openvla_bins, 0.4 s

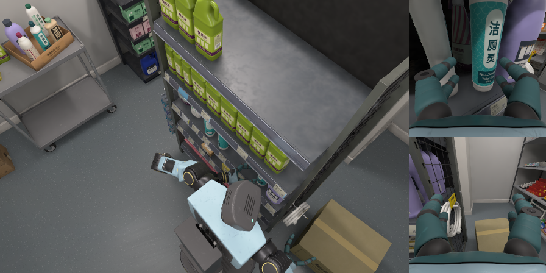R 469 539 1454, 77 -57 28, 64 67 -38, 112, tips 19 -67 131, 19 67 130, -19 67 130, -19 -67 131. L 259 205 1654, 99 -13 4, 14 87 -48, 73, tips 19 45 131, 19 -45 131, -19 -44 131, -19 44 131. Base. Camera 1655, -3 -48 -88

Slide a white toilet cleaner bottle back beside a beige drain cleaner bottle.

128 128 128 128 128 128 255 128 128 128 128 128 128 128 128 128 128 128 128 107 114 137 125 101 80 154 128 128 128 128 125 128 128 124 128 128 132 128 128 128 128
